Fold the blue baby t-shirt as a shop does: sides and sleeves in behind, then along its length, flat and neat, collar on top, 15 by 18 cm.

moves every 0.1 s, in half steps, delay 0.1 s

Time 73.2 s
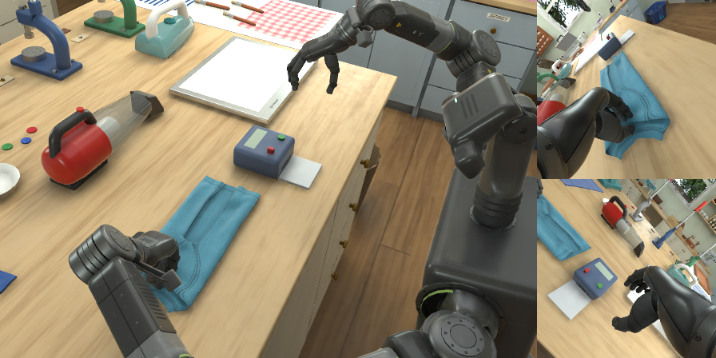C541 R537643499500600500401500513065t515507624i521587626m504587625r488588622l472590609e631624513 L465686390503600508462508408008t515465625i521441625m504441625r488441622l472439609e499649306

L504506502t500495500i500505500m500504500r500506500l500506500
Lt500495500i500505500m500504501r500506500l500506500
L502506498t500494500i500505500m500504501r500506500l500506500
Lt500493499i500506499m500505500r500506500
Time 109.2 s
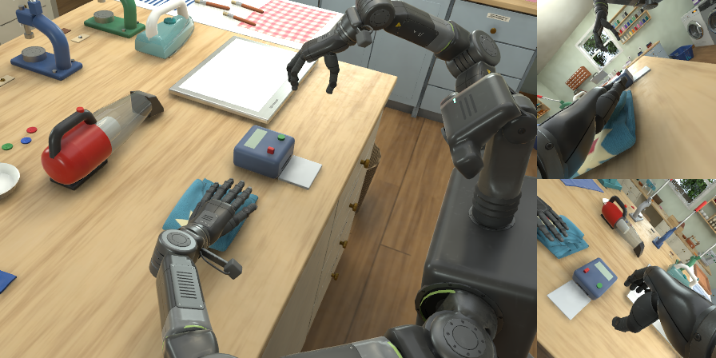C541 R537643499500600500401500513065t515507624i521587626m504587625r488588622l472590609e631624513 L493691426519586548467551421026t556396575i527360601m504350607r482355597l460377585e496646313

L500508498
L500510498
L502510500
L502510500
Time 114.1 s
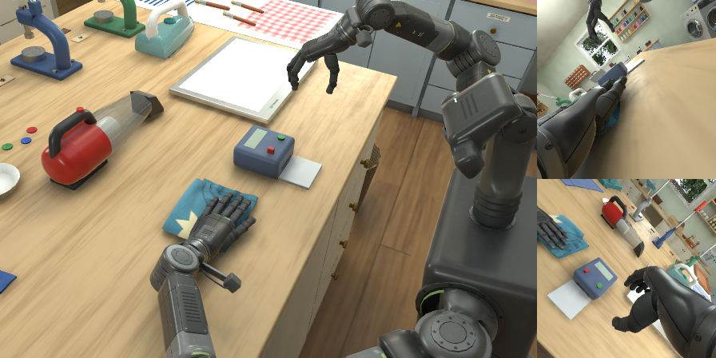C541 R537643499500600500401500513065t515507624i521587626m504587625r488588622l472590609e631624513 L493701427520586548467551421027t556396574i527357597m504350606r482355597l460377585e497664313

L502464498498500502500e498482498
L502464498496500502500e496478500
L498466500496498502500e496474502
L494468500496496502500
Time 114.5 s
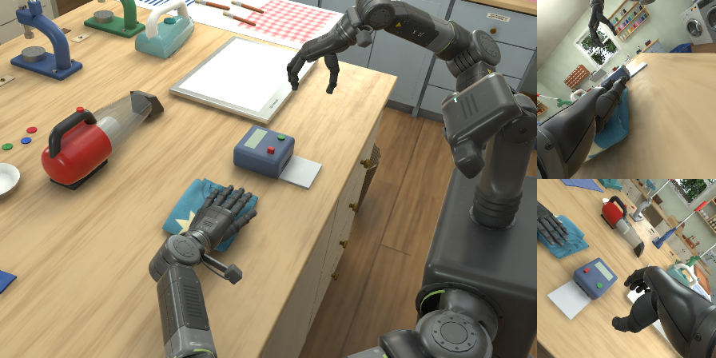C541 R537643499500600500401500513065t515507624i521587626m504587625r488588622l472590609e631624513 L493695426519587546467550420027t556396574i527357597m504350606r482355597l460377585e497662313

L486470501494494502500
L478472501492490502500
L470472504492486502500
L464470506490484503500
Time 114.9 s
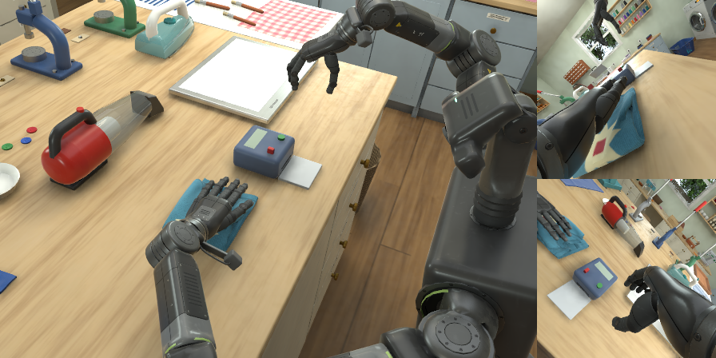C541 R537643499500600500401500513065t515507624i521587626m504587625r488588622l472590609e632624513 L490689427516589543469546416027t556396574i527357597m504350606r482355597l460377585e496656314

L460472508490482505500
L460472508490482505500
L460474508490482503500
L460476506492482502500e497462518
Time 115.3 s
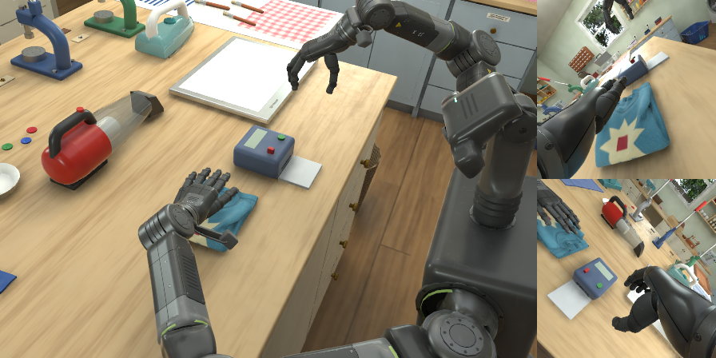C541 R537643499500600500401500513065t515507624i521587626m504587625r488588622l472590609e631624513 L482684429509592538479539410027t556396574i527357597m504350606r482355597l460377585e495649316

L464480506492484502500
L470482504494486502500
L478486503494490500500
L484490501496492500500
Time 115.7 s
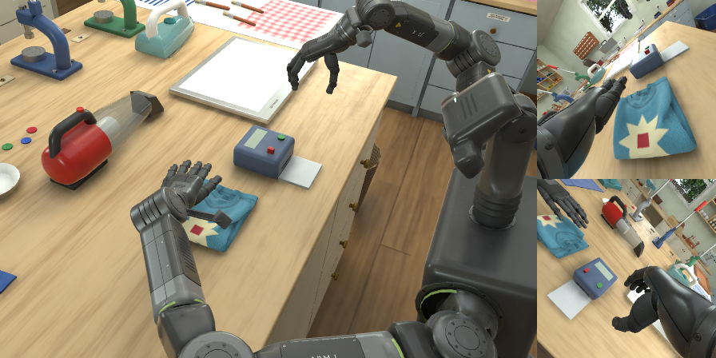C541 R537643499500600500401500513065t515507624i521587626m504587625r488588622l472590609e631624513 L474680430504594533489533406027t556396574i527357597m504350606r482355597l460377585e495643319

L492494500
hold
hold
L502502498502502500500
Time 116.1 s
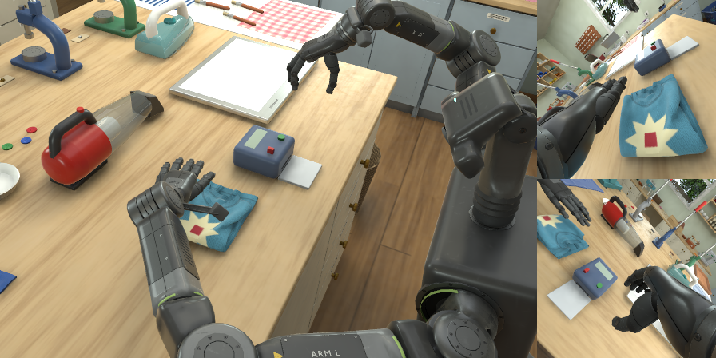C541 R537643499500600500401500513065t515507624i521587626m504587625r488588622l472590609e631624513 L472679431503595532493532405027t556396574i527357597m504350606r482355597l460377585e495641321

L502508500504502500500
L502518500508502500500
L504524502512504499500
L504530502514506499500
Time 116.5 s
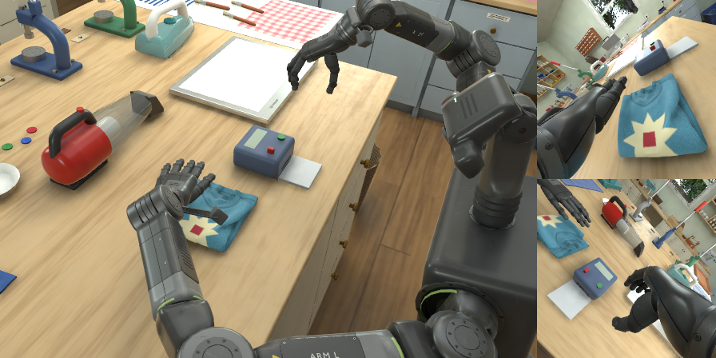C541 R537643499500600500401500513065t515507624i521587626m504587625r488588622l472590609e632624513 L472681431503594534492534406027t556396574i527357597m504350606r482355597l460377585e495644320

L504534504516506499500
L504536504514506499500
L504536506514504499500
L504532506510504499500
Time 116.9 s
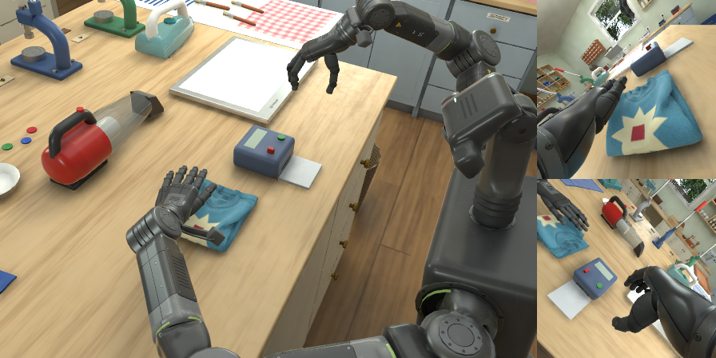C541 R537643499500600500401500513065t515507624i521587626m504587625r488588622l472590609e631624513 L472688432505590543488543411027t556396574i527357597m504350606r482355597l460377585e495654319

L504528504508502498500e502526504
L504520502504502500500
L504512502
L502506500
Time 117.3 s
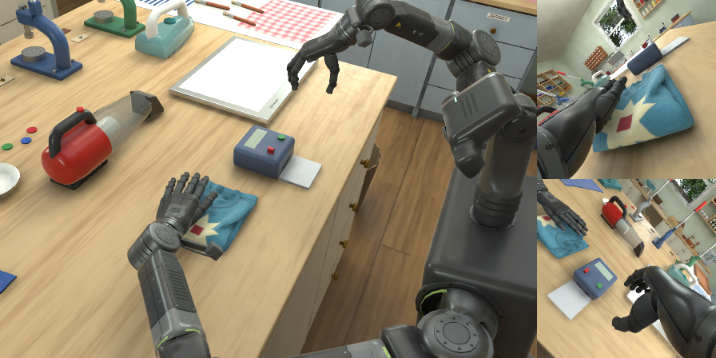C541 R537643499500600500401500513065t515507624i521587626m504587625r488588622l472590609e632624513 L473694434507587548487549414027t556396574i527357597m504350606r482355597l460377585e495659320

hold
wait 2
L502498498
L502502498
L502506498
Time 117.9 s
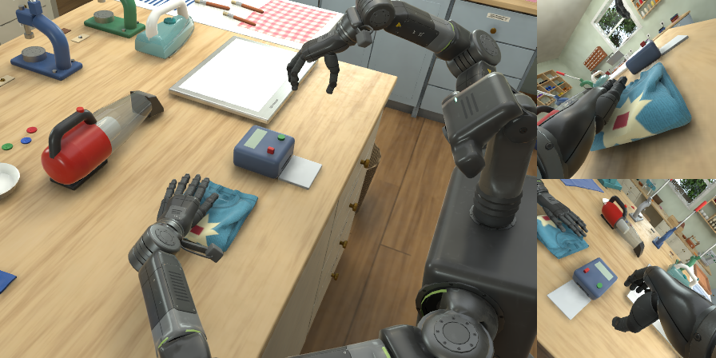C541 R537643499500600500401500513065t515507624i521587626m504587625r488588622l472590609e632624513 L473695434507587548486548414027t556396574i527357597m504350606r482355597l460377585e495660320

L500506498
L500506500
L502506498
L502506498
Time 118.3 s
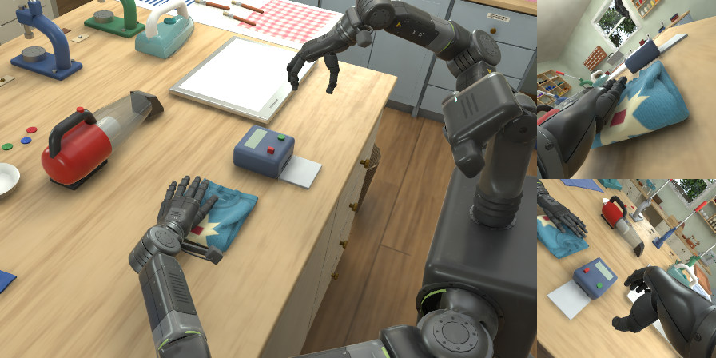C541 R537643499500600500401500513065t515507624i521587626m504587625r488588622l472590609e632624513 L473697434507587548486548414027t556396574i527357597m504350606r482355597l460377585e495661320

L502506498
L502506498
L502506498
L500506498
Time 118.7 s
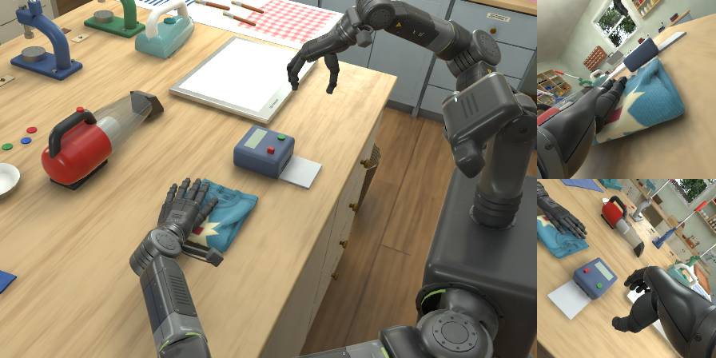C541 R537643499500600500401500513065t515507624i521587626m504587625r488588622l472590609e632624513 L473699434507587548487548414027t556396574i527357597m504350606r482355597l460377585e495662320

L500506498
L500506498
L502506498
L502504498
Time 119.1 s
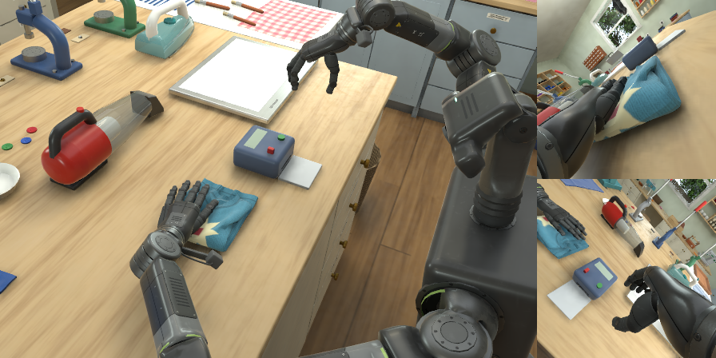C541 R537643499500600500401500513065t515507624i521587626m504587625r488588622l472590609e632624513 L473700434507587548486548414027t556396574i527357597m504350606r482355597l460377585e495663320

hold
Lt499500501
hold
hold
hold
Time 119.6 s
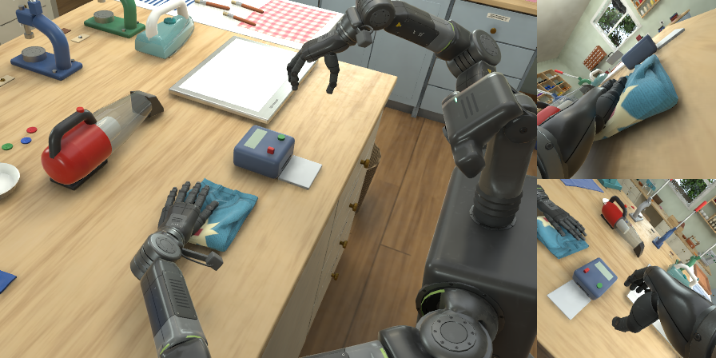C541 R537643499500600500401500513065t515507624i521587626m504587625r488588622l472590609e632624513 L473701434507587548486548414027t556396574i527357597m504350606r482355597l460377585e496664320

Lt501500500
L502500498
L502502498
L500504498t497499500
L500504498t496499500m501496495
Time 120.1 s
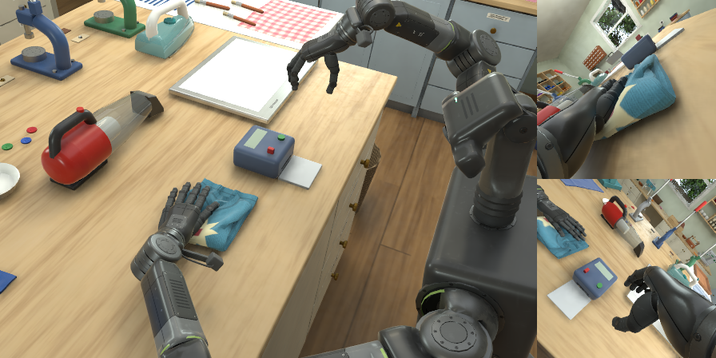C541 R537643499500600500401500513065t515507624i521587626m504587625r488588622l472590609e632624513 L473702434507587548487548414028t557397574i527357597m504350606r482355597l460377585e496664320

Lm501500499
Lt501501500m501496494
Lt502501500m500499497
Lm500494491
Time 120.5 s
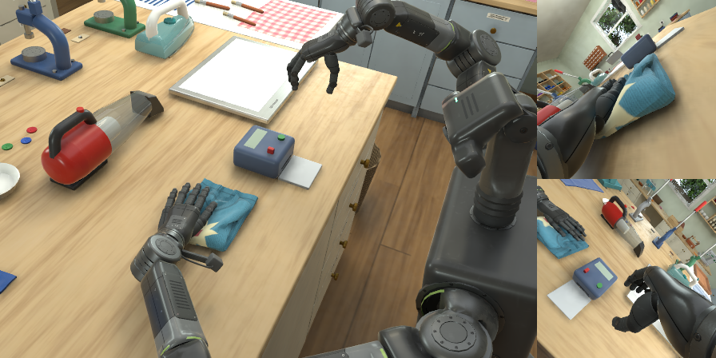C541 R537643499500600500401500513065t515507624i521587626m504587625r488588622l472590609e632624513 L473702434507587548487549414027t554396574i527357597m505349606r482355597l460377585e496665320

Lt502500500m500498495
Lm500498494
Lm500498495
Lm500499499
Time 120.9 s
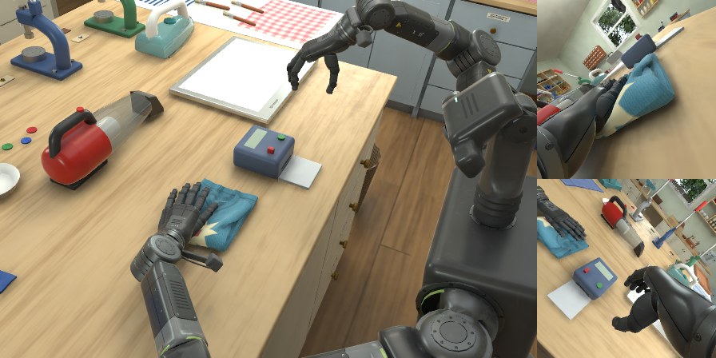C541 R537643499500600500401500513065t515507624i521587626m504587625r488588622l472590609e632624513 L473702434507587548487548414028t556396574i527357597m505347602r482355597l460377585e496665320

Lt501501501m500501503
hold
L500492500m500501502
L500482498t499500500
